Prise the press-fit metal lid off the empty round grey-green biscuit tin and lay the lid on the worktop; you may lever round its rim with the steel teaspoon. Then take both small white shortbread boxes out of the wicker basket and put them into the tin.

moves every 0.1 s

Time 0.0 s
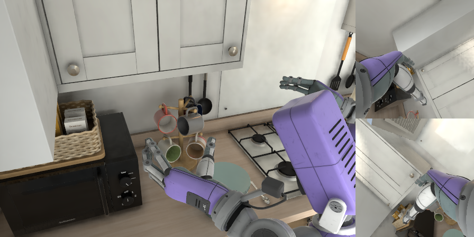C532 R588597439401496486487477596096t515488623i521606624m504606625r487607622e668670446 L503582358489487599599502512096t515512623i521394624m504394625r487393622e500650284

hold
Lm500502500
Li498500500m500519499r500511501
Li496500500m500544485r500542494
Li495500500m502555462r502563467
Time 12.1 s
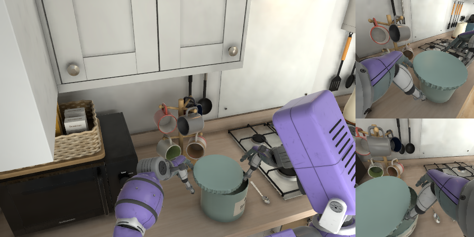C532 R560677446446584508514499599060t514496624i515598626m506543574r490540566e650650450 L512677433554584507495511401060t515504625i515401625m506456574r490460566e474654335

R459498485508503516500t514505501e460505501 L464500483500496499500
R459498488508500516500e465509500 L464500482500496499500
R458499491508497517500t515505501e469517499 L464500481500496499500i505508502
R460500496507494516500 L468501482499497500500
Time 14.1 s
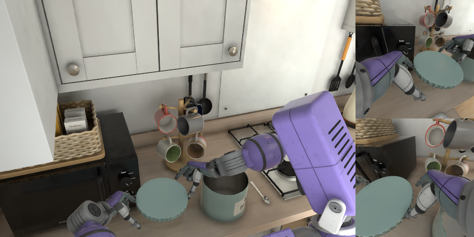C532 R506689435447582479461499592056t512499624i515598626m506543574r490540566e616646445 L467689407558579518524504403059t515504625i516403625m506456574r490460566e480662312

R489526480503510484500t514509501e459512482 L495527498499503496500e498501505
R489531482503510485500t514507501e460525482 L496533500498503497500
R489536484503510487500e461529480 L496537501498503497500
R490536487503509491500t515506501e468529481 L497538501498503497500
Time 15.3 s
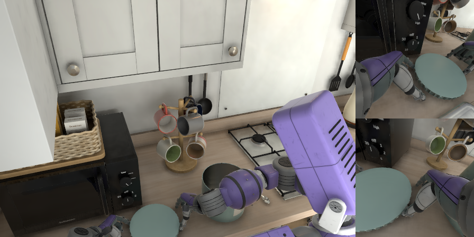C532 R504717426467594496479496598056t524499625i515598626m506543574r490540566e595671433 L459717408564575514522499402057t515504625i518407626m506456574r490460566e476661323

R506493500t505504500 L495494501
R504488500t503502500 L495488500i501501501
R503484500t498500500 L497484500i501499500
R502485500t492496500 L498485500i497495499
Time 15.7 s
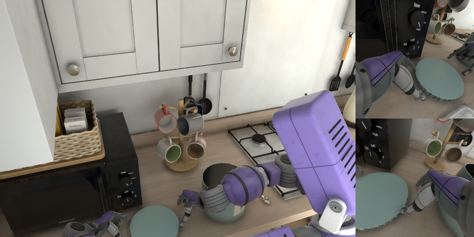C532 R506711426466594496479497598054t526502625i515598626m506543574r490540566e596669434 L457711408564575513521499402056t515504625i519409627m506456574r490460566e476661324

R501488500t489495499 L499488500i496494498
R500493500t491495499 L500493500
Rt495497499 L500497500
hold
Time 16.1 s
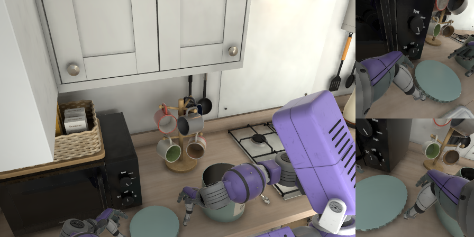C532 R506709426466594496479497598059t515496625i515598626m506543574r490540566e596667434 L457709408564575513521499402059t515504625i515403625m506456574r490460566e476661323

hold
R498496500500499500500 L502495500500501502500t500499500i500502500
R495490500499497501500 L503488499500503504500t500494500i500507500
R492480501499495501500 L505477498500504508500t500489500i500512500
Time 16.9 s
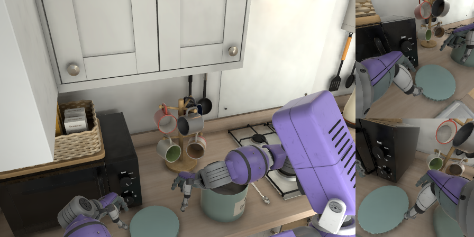C532 R502691429463592487465499594059t515496624i515598626m506543574r490540566e599655437 L458689406544590509510505401034t515487625i515420626m506456574r490460566e478661318

R519460521495491505500 L499450496503503518500i500508499m500500499
R530466526495492505500 L498451500504502518500t500502500i500502500m500501500
R537472528495493505500 L498451505504502519500t500500499i500502500m500501500
R542480528495495505500 L500454511505502519500t500499500i500497501m500500501
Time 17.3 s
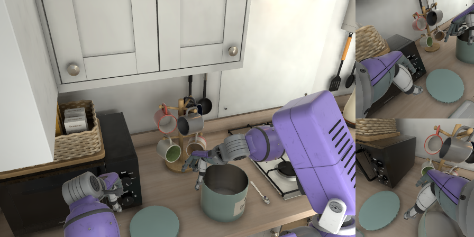C532 R513679437459589478456502590059t515496624i515598626m506543574r490540566e616648445 L457672406522597513506512401031t515486625i515424625m506457574r490460566e478659318

R545484528495496505500 L501457515505501519500i500499500
R548488528496498504500e557507512 L502459521505501519500m500499500
R549491528496498504500e555506507 L503461526504501519500
R550493528496499503500e556508503 L502462530504501519500
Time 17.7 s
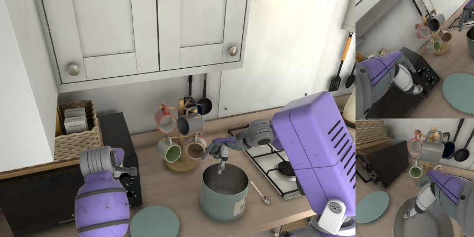C532 R532673449454584472452504588059t515496624i515598626m506543574r490540566e639652450 L456654414495598519500519402029t515484625i515423625m506456575r490460566e476654325

R550494526496499503500e553509499 L501464532503500519500
R551497525496499504500e554511495 L497468533502500519500
R552497525497499504500 L495469532502500520500
R552496524497500504500 L491470531501500520500
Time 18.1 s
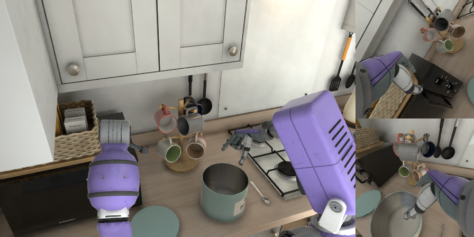C532 R556671460449579467451505587059t515496624i515598626m506543574r490540566e662656449 L454639429466591522493521403029t515484625i515423625m506456574r490460566e475646337

R552497523497500504500 L487473530500499520500
R552498522497500504500 L481475528498498520500
R552498521497500504500 L477478525497498520500
R552497519498500505500e541504477 L472481523497498519500
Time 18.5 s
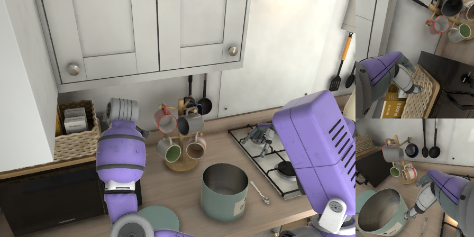C532 R575670468445575464451505587059t515496624i515598626m506543574r490540566e680660441 L446629439445581519490517402029t515484625i515423625m506456574r490460566e476639349

R553496518499500506500 L467485521497498518500
R549494515499500506500 L465491517497498515500
R543494511499500506500 L467497514497498512500
R531494507500499505500 L474501509498498508500
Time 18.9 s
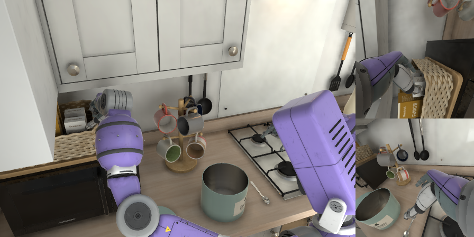C532 R597667474438569464451501587059t515496624i515598626m506543574r490540566e695662431 L431624447428568514490510401029t515484625i515423625m506456574r490460566e479634359

R520496504500499503500 L482502505498499505500
R509498502 L491502502499500503500
hold
R499500500500500500500
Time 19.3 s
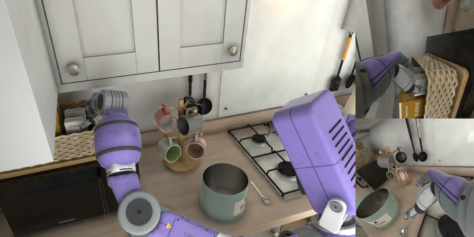C532 R600666475437568463450501587059t515496624i515598626m506543574r490540566e698662429 L428624448425565513490508401029t515484625i515423625m506456574r490460566e480634361

hold
L499500500
L498501500
L496502501
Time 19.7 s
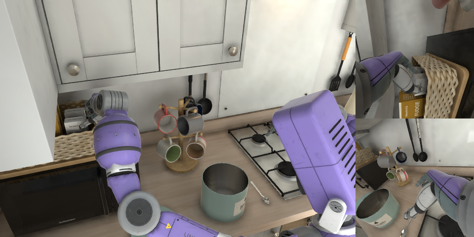C532 R600666475437568463450500587059t515496624i515598626m506543574r490540566e698662429 L427625448425565513490508401029t515484625i515423625m506456574r490460566e480634361

L492503501
L489504502500500501500
L488505502
L489505503499499501500
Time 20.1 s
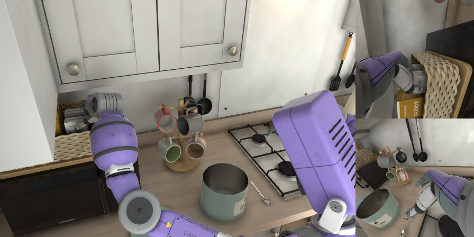C532 R600666475437568463450500587059t515496624i515598626m506543574r490540566e698662429 L423626448425565513490508401029t515484625i515423625m506456574r490460566e480635362

L491504502
L494502502
L497501500
hold
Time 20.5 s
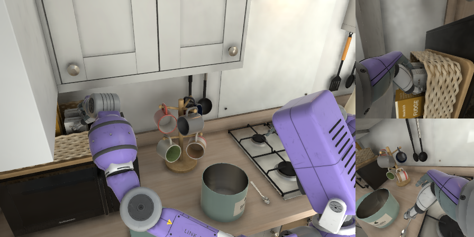C532 R600666475437568463450500587059t515496624i515598626m506543574r490540566e698662429 L421627449424564511491507401029t515484625i515423625m506456574r490460566e480635364

hold
hold
Lt500494500i500505500
Lt500488500i500511500
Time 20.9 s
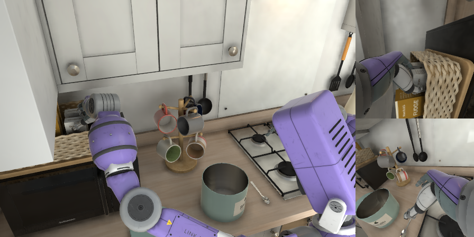C532 R600666475437568463450500587059t515496624i515598626m506543574r490540566e698662429 L421627449424564511491507401025t515481625i515426625m506456574r490460566e480635364

Lt500488500i500512500
Lt500492498i500508498m500500499r500500499
Lt501482495i502517495m500500497r500500497
Lt503471489i504527489
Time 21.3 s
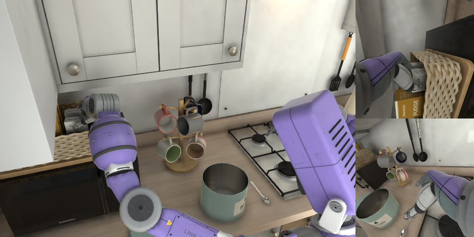C532 R600666475437568463450500587059t515496624i515598626m506543574r490540566e698662429 L421627449424564511491507401016t515475624i515433625m506456573r490460565e480635364

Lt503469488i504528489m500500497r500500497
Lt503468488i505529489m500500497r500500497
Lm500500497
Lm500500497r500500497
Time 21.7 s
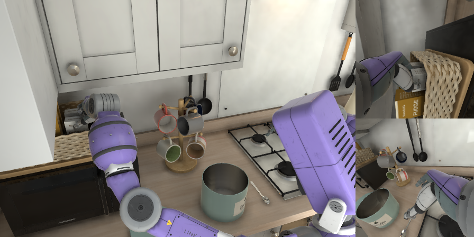C532 R600666475437568463450500587059t515496624i515598626m506543574r490540566e698662429 L421627449424564511491507401013t515473624i515434625m507456569r490459561e480635364

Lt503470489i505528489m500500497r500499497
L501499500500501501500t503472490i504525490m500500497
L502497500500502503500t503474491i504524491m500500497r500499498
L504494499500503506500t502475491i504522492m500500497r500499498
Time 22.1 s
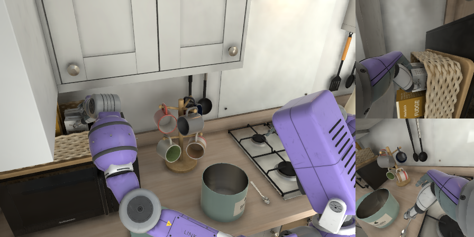C532 R600666475437568463450500587059t515496624i515598626m506543574r490540566e698662429 L421627449423562513489507401014t515473624i515434625m507456565r490458558e480635363

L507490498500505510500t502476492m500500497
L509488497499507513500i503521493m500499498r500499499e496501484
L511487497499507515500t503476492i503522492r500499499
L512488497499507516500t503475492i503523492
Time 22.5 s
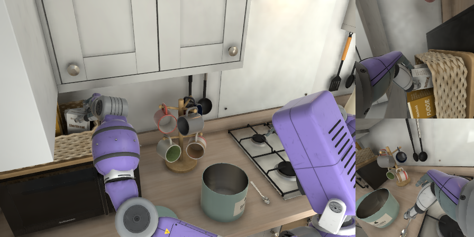C532 R600666475437568463450500587059t515496624i515598626m506543574r490540566e698663429 L425621448414547520479503402014t515473624i516434625m507455563r490457556e478636357

L513489497498507518500
L513491497498507518500t503474491i503524491
L514492497498506518500
L514493497498506518500
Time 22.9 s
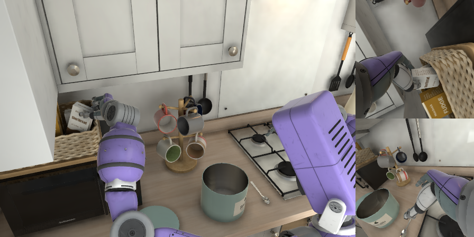C532 R600666475437568463450500587059t515496624i515598626m506543574r490540566e698663429 L430616447407524527471494405013t515473624i517434625m507455563r490457556e476639351

L514494498498506519500
L514495498499506519500
L515496498499506518500
L516496498498506518500t504473490i502525490
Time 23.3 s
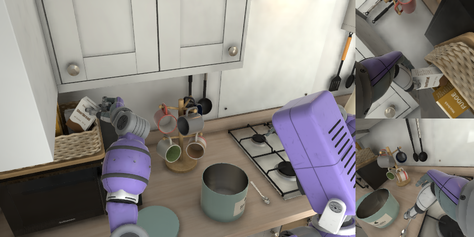C532 R600666475437568463450500587059t515496624i515598626m506543574r490540566e698663429 L435614446406502534466485407013t515473624i518434625m507455563r490457556e475643345

L517497498498505518500
L518498498498506519500
L520499498498506519500
L523501498498507518500
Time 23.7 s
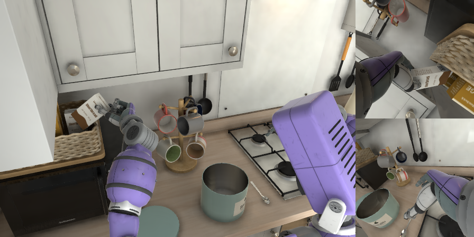C532 R600666475437568463450500587059t515496624i515598626m506543574r490540566e698663429 L444612446413476543464471411013t516473624i517434625m507455563r490457556e474647340

L528502498498507517500
L536505499497509516500
L542509500496509513500
L548513501495510508500
